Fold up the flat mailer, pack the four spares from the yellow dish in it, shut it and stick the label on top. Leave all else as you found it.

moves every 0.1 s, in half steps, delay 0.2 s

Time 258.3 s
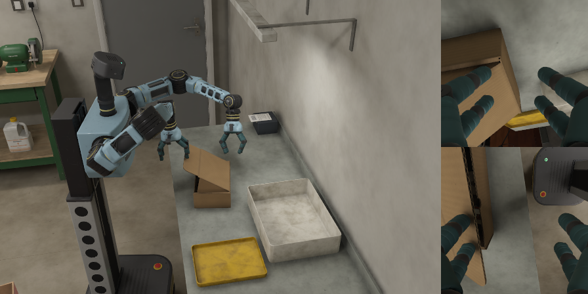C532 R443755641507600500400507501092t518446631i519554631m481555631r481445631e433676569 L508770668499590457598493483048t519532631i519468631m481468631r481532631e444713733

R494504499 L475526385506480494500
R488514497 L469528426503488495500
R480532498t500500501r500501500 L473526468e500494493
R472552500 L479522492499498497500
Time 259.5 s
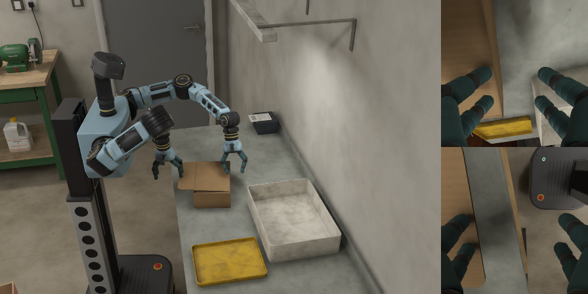C532 R434784641507600500400507501093t518445631i519554631m481555631r481445631e440683583 L507778643508593463600491499047t519532631i519469631m481468631r481532631e449711718

R501560498t500503500r500501500 L501490498i500498500
R503542499t500503501r500499500 L508476498
R503524499 L526478499
Rt500499500 L552498498
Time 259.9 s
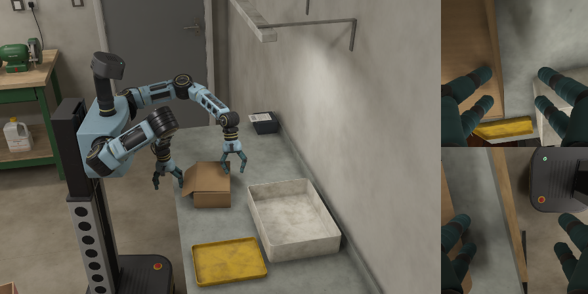C532 R434795641508600499400508501091t518447631i519554631m481555631r481447632e443687588 L506778643508593463600491499048t519532631i519468631m481468631r481532631e449711717

Rr500497499 L557514499i500501500
Rt500498499 L539516497
L517508498
Rt500499500
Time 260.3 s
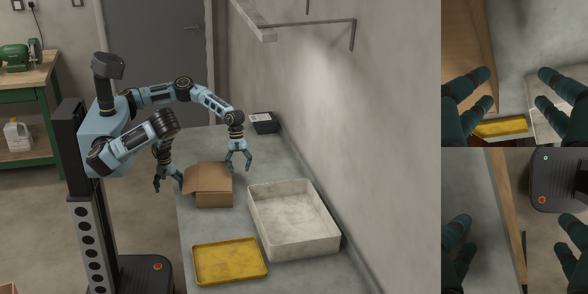C532 R434798641507600500400507501091t518447631i519554631m481555631r481446631e443688589 L514777643507593463600492499049t519532631i519467631m481468631r481532631e451715711

hold
Rr500498500
hold
hold
